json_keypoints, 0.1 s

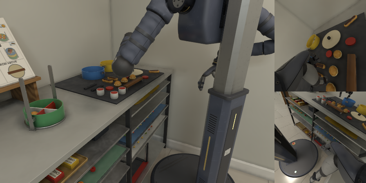R 119 -201 810, -38 7 -92, 63 74 -21, 96, tips 15 -12 123, 21 106 124, 4 106 125, -13 107 122, -28 104 102. L 480 207 913, 9 15 -98, -93 36 -3, 37, tips 15 -11 124, 15 -83 126, 6 -43 74, -10 -40 66, -21 -39 59. Base. Camera -576 800 1253, 77 -51 -39, -55 -84 0
{"right": {"points": [164.7, -209.4, 920.5, 81.9, -244.5, 822.1, 155.5, -158.2, 797.7], "thumb": [15.0, -12.1, 123.1], "index": [21.1, 105.7, 124.2], "middle": [4.0, 106.4, 125.3], "ring": [-12.5, 106.8, 121.6], "little": [-28.2, 104.4, 102.2]}, "left": {"points": [469.7, 188.6, 1030.7, 453.7, 216.9, 911.8, 507.0, 196.5, 913.4], "thumb": [15.1, -11.0, 124.2], "index": [15.1, -83.0, 125.6], "middle": [6.2, -43.4, 74.2], "ring": [-9.8, -39.6, 65.7], "little": [-21.0, -39.1, 59.4]}, "base": [0.0, 0.0, 0.000]}

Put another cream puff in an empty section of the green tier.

{"right": {"points": [164.3, -209.1, 920.6, 81.5, -244.2, 822.2, 155.2, -157.9, 797.9], "thumb": [14.9, -12.0, 123.1], "index": [21.1, 105.6, 124.3], "middle": [3.9, 106.3, 125.3], "ring": [-12.6, 106.7, 121.6], "little": [-28.2, 104.3, 102.2]}, "left": {"points": [468.7, 185.6, 1011.6, 454.0, 214.1, 892.5, 507.1, 193.2, 894.6], "thumb": [15.2, -11.1, 124.2], "middle": [6.2, -43.1, 73.7], "ring": [-9.8, -39.7, 65.7], "little": [-20.8, -39.0, 59.4]}}
